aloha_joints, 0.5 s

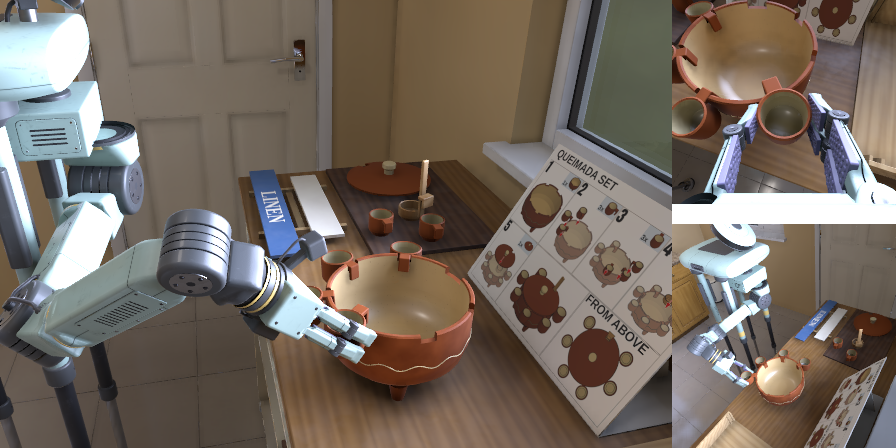R joints 103 78 -50 80 -77 93 -41, 566 -496 159, 69 23 -68, 32 -95 0, 52. Torso joints 608. Base. Camera 420 -1077 629, 20 86 -47, 97 -22 1
[1.800, 1.369, -0.865, 1.391, -1.337, 1.624, -0.707, 0.44, 0.608, 0.000, 0.000, 0.000]

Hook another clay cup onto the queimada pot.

[1.805, 1.345, -0.877, 1.418, -1.349, 1.609, -0.703, 0.37, 0.608, 0.000, 0.000, 0.000]
